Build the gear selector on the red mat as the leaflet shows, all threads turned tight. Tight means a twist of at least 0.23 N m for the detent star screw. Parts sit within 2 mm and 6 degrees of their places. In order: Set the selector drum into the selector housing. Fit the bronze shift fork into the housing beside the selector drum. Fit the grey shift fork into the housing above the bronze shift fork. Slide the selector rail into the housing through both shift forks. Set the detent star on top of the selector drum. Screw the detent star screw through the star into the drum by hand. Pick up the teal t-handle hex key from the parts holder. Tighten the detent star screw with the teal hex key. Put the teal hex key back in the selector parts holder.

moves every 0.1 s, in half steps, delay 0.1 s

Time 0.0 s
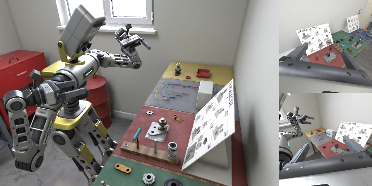C529 R437583416582507557558489419110e381651386 L499578498552529420415523453110e489621579

hold
B501500494
B502500479
B503500462
R499500498 B504500451
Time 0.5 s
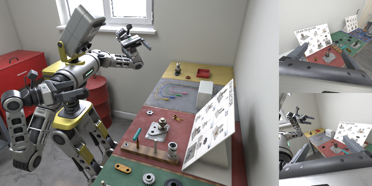C529 R435583415584507554554489417110e378651387 L499578494548529417413523457110e491621576

L499500498 B504500450
B504500460
B502500478
hold
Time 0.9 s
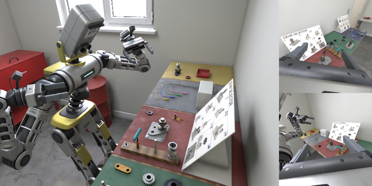C529 R425583410590507542543489410110e365651390 L500578480537529412408523469110e503621562

hold
hold
hold
hold
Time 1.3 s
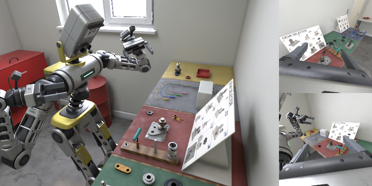C529 R425583411590507542543489410110e364651390 L500578480537529412408523469110e504621561

L500502500
R509504499 L504508500
R521510497 L513518499
R537518492499498503500 L525538499503502501500
R554526489498498504460 L537554499505504504460
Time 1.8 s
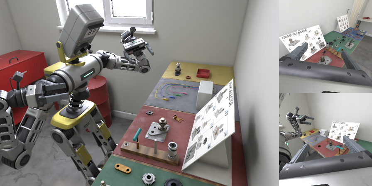C529 R427584410590507542543489410110e365651391 L501580479537529412408523469110e503623562

R574536484496498509460 L548574499510508508460
R589544482495494515460 L558588500516512511460
R599550478492492521489 L564598502522516513462
R602552476489490525500 L567602502524518513500e477528509
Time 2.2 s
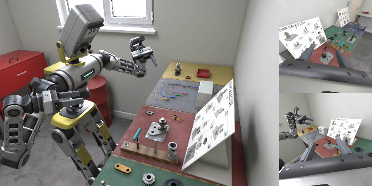C529 R442592407588514545547490412068e364649389 L511595479530537412405520476059e496634568

R602552476488490526500 L568602504524518513500e487520498
R598550477488490523500 L562598503523518512500
R573536482491494517500 L544572504518512508500
R544522488494498510500 L527540502512508504500
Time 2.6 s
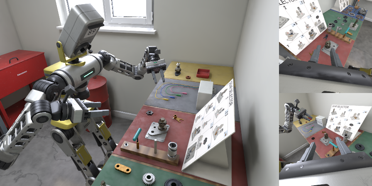C529 R464603402580534550556493417066e366632375 L525617480513555417401513493032e492638568

R527514491495498508500e504450479 L517526501508506502500
R525512492495498508500e499440479 L516526500507504503500
R527512495497498507500e498430480 L517526501507504503500
R526512494496498505500e507434484 L517524501508504502500
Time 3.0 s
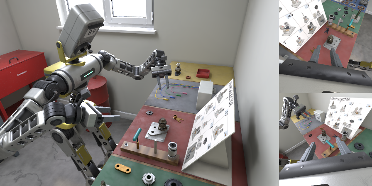C529 R472607400576541551558494419066e367619369 L530624480507561421401510499032e493638567

R527512491496498505500e518458487 L517526501508504502500
R531514489497498507500e538498489 L520532502508506502500
R539520488494496510500e569542491 L526542501511508503500
R547526488493494511500e586556495 L530548499514508503500
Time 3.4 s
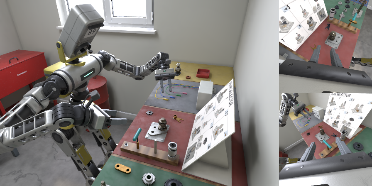C529 R478610398573546551560494420066e371611366 L534631480503566425400508503032e494638565

R551526488491494512500 L530552499515510505500
R557530487490494515500 L532558499516512504500
R576540483488492519500 L539576495521514504500
R594552479484490524500 L542586492523514503500
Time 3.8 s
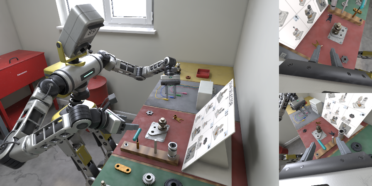C529 R489616395565556551564496423066e390620366 L541642480495574432401504512032e497636560

R600556480480488526500 L531580486518510503500
R595556483479488524500 L519560484510506501500
R590558486480490521500 L507540484504502500500
R581558491482492517500 L501522490
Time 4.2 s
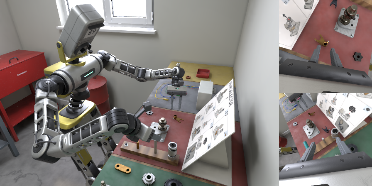C529 R510627391549573548571499430066e419619371 L547659477488581443402500520032e500635552

R564552499488494512500 L499508494
R544544504492498507500 L499502498500500500500
R526532505497500502500
R514520503
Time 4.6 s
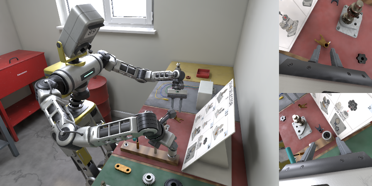C529 R524639390538582543575500434066e435615379 L548662476488582444402500520032e500636550

L500498500
hold
R500500500
hold
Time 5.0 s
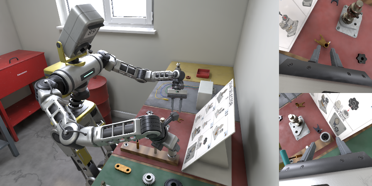C529 R526641391538582543575500434066e436616380 L548661475488582444402500520032e500636550

R501502502
R505508504
R508518509
R511528514
R515534517
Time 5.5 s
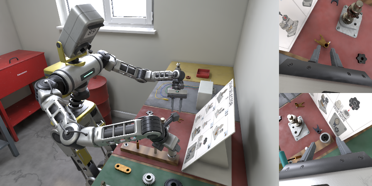C529 R526643392538582543575500434066e437617381 L548661475488582444402500520032e500636550

R515530517
R510524513
R508518509
R506512506
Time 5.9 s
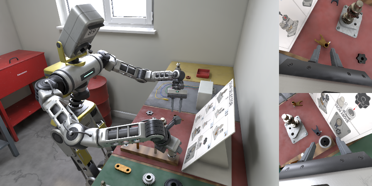C529 R529649395538582543575500434066e439619383 L548661476488582444402500520032e500636550

hold
hold
R500500500500500500460
R500500500500500500460
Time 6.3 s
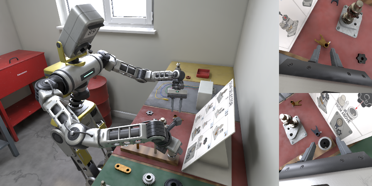C529 R530651396538582543575500434066e439620384 L548661476488582444402500520032e500636550

R500500500500500500460
R500498500500500500490
R500498500500500500490
R500498500500500500490
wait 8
R500488500
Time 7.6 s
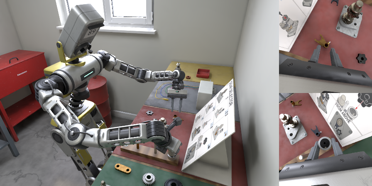C529 R530651396538582543575500434038e439620384 L548661475488582444402500520032e500636550

R498476501
R498456508500504500500
R495444515500512500500
R489444532500526500500
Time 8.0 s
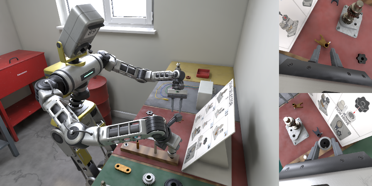C529 R530645397538582542573500432038e439618383 L548661475488582444402500520032e500636550

R480450549500542500500
R473460567502556499500
R468468579502564499500e482518492
R464484589502568499500
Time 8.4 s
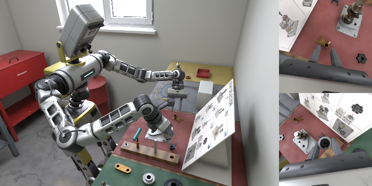C529 R525636409550582526546499411038e434618379 L548661475488582444402500520032e500636550

R464490589502568499500
R462502588502568499500
R463510583502568499500
R468520571502560499500
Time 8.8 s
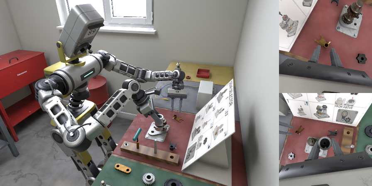C529 R518636428557582497497499400038e437621383 L548661475488582444402500520032e500636550

R473528556502550499500e540498544
R480540537502534499500e523490523
R488542523502520499500e511490507
R494534510e502494499
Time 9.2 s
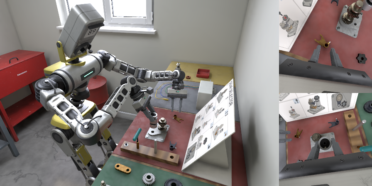C529 R513644438554582480465500406038e446622392 L548661476488582444402500520032e500636550

R498522504e499492494
R499510498
hold
hold
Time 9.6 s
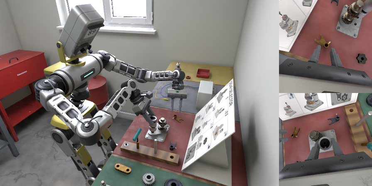C529 R513649439553582479463500407038e446621391 L548662475488582444402500520032e500636550

hold
R497502502
R497508502498500501500
R497510502
R498508501
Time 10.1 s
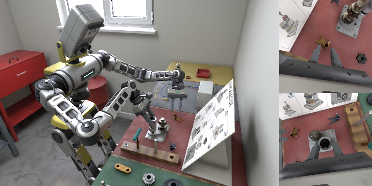C529 R512650439553582479463500407038e446621391 L548661475488582444402500520032e500636550

R498510501499500498500
R498512501
hold
hold
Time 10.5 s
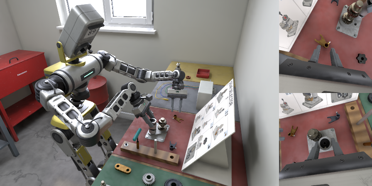C529 R512653439553582478463499407038e445623391 L548661475488582444402500520032e500636550

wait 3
R498498501
hold
hold
R500502500500500500510 L498506497500502500500
R500502500500500500509 L496514493
L495520487
R497500499 L496522486
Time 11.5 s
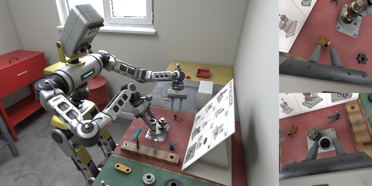C529 R512653439553582478463499407047e445623391 L547663475488582444402500521032e500637550

R494492501 L497520488
R489482504e503478493 L497514490
R477466509e507462491 L497508495
R468454510e506450487 L499502498
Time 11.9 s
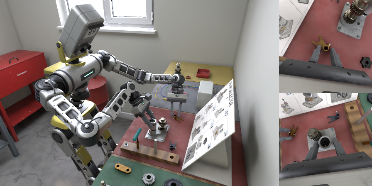C529 R511651440553582478463499407047e445621391 L546667472488582444402500521032e499638548

R465446500501496502500e497444476
R466444485501490502479
R468448458500478500500
R473452432500464500500
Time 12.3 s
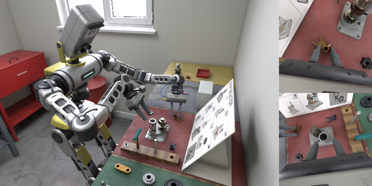C529 R504640439554582481466500406045e444611386 L546667472488582444402500521032e499639548

R478458408501456502500
R481464397501454502500
R487474392500454500500
R492482389500454500500
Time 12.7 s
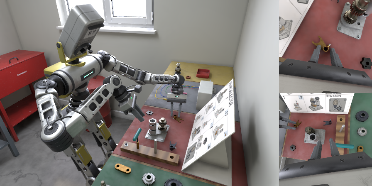C529 R498631421557582498496500400026e423607370 L546667472488582444402500521032e499638548

R498492394500454500500
R505502406499456498500
R513516427499466498500
R518526448500476500500
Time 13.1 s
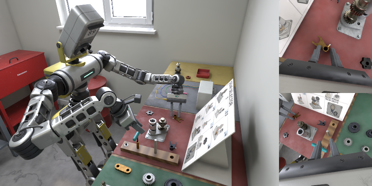C529 R497629399555582517529500404026e404607364 L546667472488582444402500521032e499638548

R517526474498486501500
R512520493
R507512500
hold
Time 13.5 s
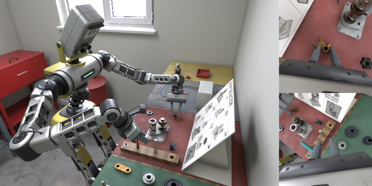C529 R501633392552582523540500408026e404609364 L546667472488582444402500521032e499638548

hold
hold
L500500500500500500468
hold
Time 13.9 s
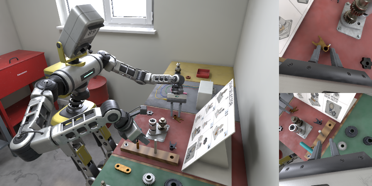C529 R501634392552582523540500408026e405609364 L546667472488582444402500521027e499638548

hold
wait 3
L500488500
L497476499
L486454497
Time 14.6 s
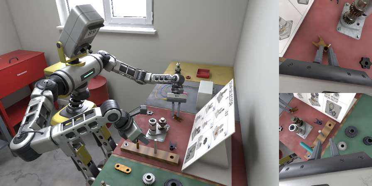C529 R501634392552582523540500408026e405609364 L546666472488582444402500521017e500638548

L470438492e502492503
L446424483e501494502
L425420475e499498503
L410428470500490500500
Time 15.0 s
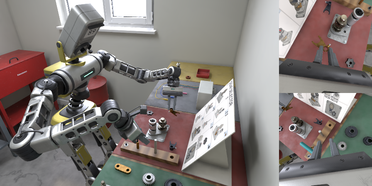C529 R501634392552582523540500408026e405609365 L537652469488582444402500521017e500636549

L403440467500478500500
L402464461499468503500
R500500500 L407490458499462503500
L426526458498462501500
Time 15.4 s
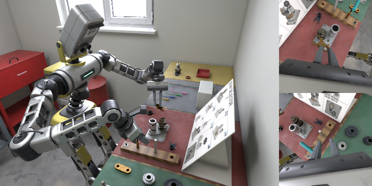C529 R501634392552582523540500408026e404609364 L517641462499582443400500503017e499638549

L448552463498466501500
L472566472498474501500e468544489
L488566479500482500500
L497552488500490500500
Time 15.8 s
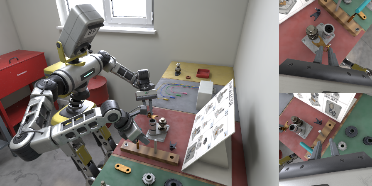C529 R501634392552582523540500408026e404609364 L507652455512582444402500480017e494646546

L501534495
L503516498
hold
L500498500
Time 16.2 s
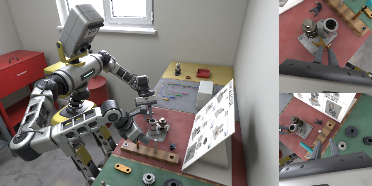C529 R501634392552582523540500408026e404609364 L507659454513582444403500477017e491650546

hold
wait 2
L505502492
L508504486
L510506485
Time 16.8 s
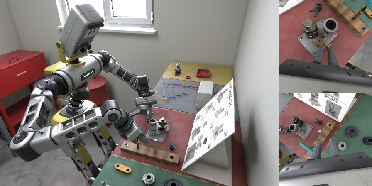C529 R501634392552582523540500408026e404609364 L507659453513582444403500477017e491650546

L512506488
L509504495
L503504498
L503502498
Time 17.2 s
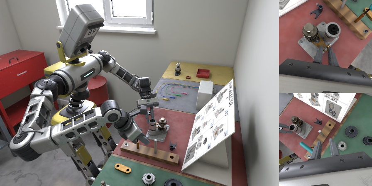C529 R501634392552582523540500408026e404609364 L509660450513582444403500477017e491649544

L508500498
L510500497
L511500496
L513500495
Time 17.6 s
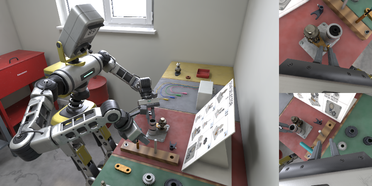C529 R501634392552582523540500408026e404609364 L511660450513582444403500477017e492649543

L515500494
L513500495
L511500496
hold
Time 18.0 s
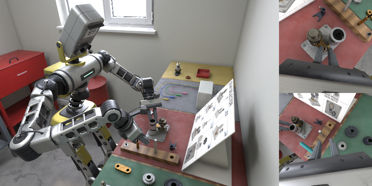C529 R501634392552582523540500408026e404609364 L514660449513582444403500477017e492648542

hold
hold
L502500499500500500510
L502500499500500500507
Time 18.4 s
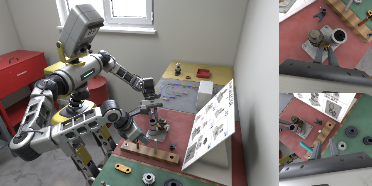C529 R501634392552582523540500408026e404609364 L514660449513582444403500477017e493648542

L500500500
hold
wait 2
L499496503
L498488508
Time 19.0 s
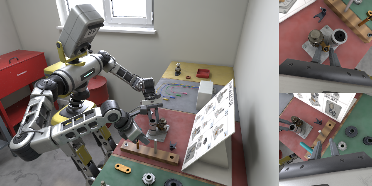C529 R501634392552582523540500408026e404609364 L515660448513582444403500477024e493648542

L496478516
L494466522
L495454519500498500500
L499444510500492500500
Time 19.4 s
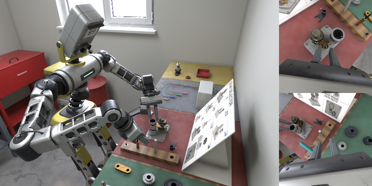C529 R501634392552582523540500408026e404609364 L514656452513582444403500477024e494647544

L506444490500484500508
L511452463500474500500
L520468437501464502500e512480414
L528486414501456502500e504478397
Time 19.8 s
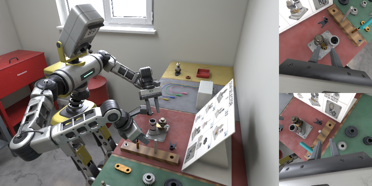C529 R501634392552582523540500408026e404609364 L515644449520582446406500466032e498642537

L532508402500454500500e504464405
L535528398501452497500e505450415
L537544406499454498500e501452423
L536554420500458500500e497454432
